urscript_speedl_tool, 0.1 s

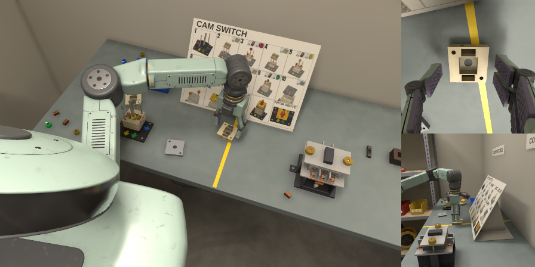R 115 839 653, 0 100 0, 87 0 -49, 72. Base. Camera 885, 2 80 59, 100 -2 0

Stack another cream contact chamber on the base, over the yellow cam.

speedl(in_tool([-0.001, 0.002, 0.020, 0.00, 0.00, 0.00]), a=5)
rq_move(103)
set_base([0.000, 0.000, 0.00])
